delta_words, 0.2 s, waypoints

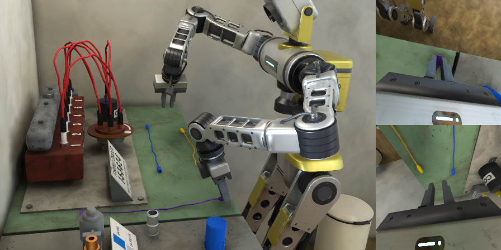R -53 481 1487, -9 91 41, -98 0 -22, 19. L 125 576 1010, 33 94 6, 20 0 -98, 12. Base. Camera 608, 2 35 94, 100 -4 0

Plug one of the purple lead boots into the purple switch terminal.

R right 0 L right 29 up 16 away 7 ccw 2 close 12 B500500500
